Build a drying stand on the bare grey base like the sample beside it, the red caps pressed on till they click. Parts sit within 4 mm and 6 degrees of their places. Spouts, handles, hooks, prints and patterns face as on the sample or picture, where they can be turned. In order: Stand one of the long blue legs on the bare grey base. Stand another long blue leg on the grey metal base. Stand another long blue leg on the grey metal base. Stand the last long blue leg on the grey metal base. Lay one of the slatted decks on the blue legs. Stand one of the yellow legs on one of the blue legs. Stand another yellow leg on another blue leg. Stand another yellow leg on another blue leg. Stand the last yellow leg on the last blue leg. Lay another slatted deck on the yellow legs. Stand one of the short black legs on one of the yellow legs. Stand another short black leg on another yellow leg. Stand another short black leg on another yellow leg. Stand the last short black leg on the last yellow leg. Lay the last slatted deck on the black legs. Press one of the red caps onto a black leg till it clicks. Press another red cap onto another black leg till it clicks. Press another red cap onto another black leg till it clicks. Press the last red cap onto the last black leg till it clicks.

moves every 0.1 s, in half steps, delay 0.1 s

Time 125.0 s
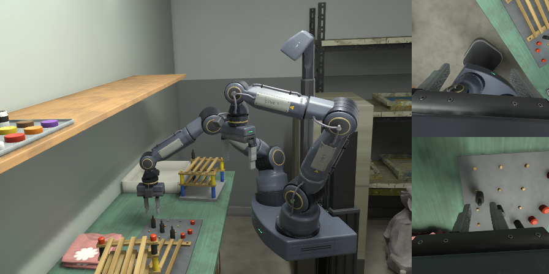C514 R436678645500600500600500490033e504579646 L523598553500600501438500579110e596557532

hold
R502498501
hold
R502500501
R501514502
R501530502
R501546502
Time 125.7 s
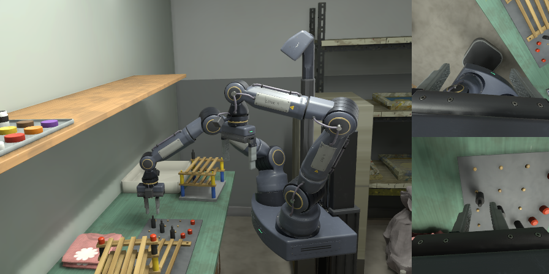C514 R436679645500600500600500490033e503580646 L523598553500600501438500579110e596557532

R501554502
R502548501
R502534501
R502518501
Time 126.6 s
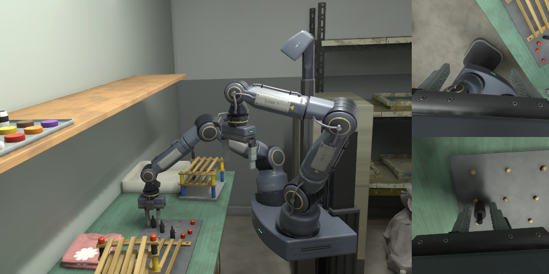C514 R436692645500600500600500490033e499586645 L523598553500600501438500579110e596557532

hold
hold
hold
R502494501
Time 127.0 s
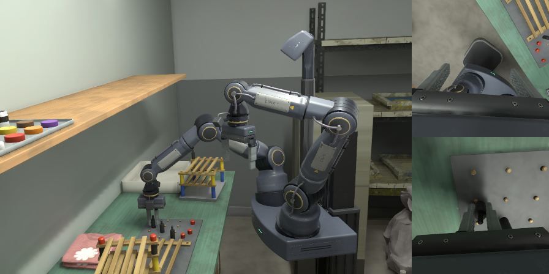C514 R436692645500600500600500490018e499586645 L523598553500600501438500579110e596557532

R502476501
R502454501
R500424500
R503400503
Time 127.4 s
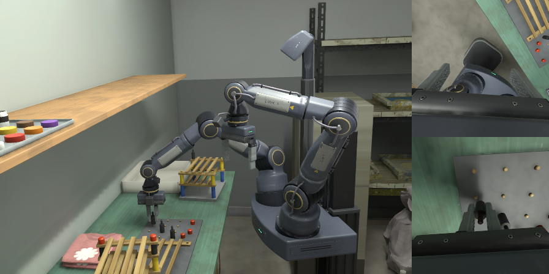C514 R436686645500600500600500490018e500584646 L523598553500600501438500579110e596557532

R512390517
R526400536
R540426563e545446530
R553448584
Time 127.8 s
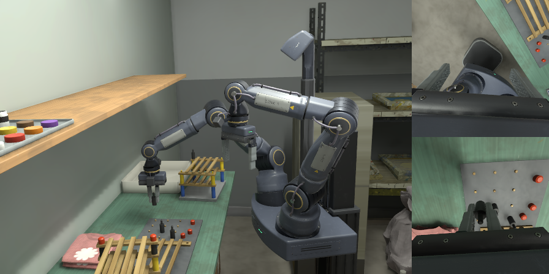C514 R439665650500600500600500490018e508573649 L523598553500600501438500579110e596557532

R560470597
R564478600
R564482600
R564482602
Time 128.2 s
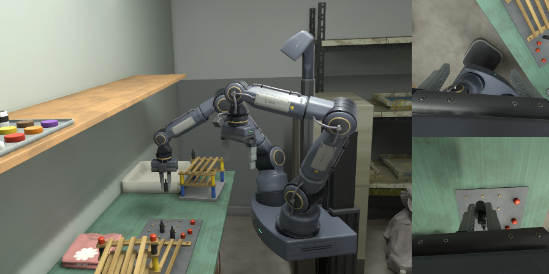C514 R451658670500600500600500490018e518562659 L523598553500600501438500579110e596558532

R564480600502498499500
R565480599
R565480599
R563482598
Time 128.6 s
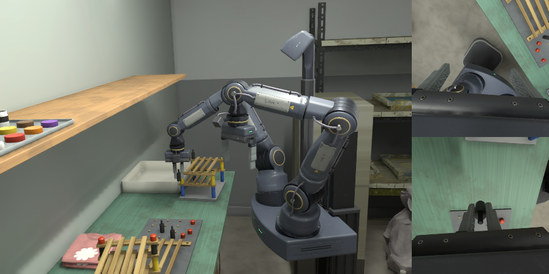C514 R464655691500600500600500491018e527555671 L523598553500600501438500579110e596558532

R561482599
R564480600
R563480598
R565480599
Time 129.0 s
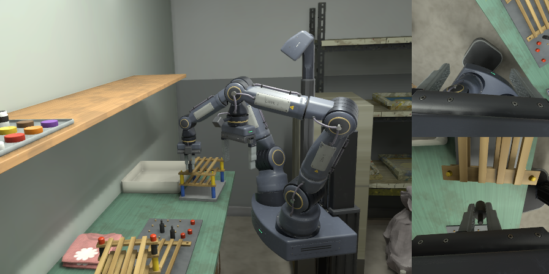C514 R477651711500600500600500491018e537552683 L523598554500600501438500579110e596557532

R563480598
R564480600500500500500
R563480598
R565480599
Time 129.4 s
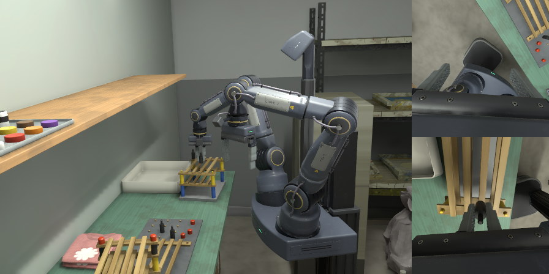C514 R490647732500600500600500491018e546551692 L523598554500600501438500579110e596557532

R564480600
R563482598
R563482598
R563482598502498499500
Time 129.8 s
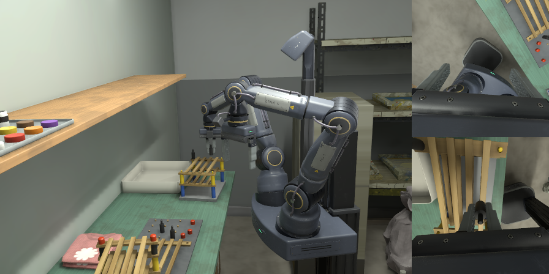C514 R503643753500600500600500491018e548552696 L523598554500600501438500579110e596557532

R559484591
R551492579
R535510554500500500500
R518524526
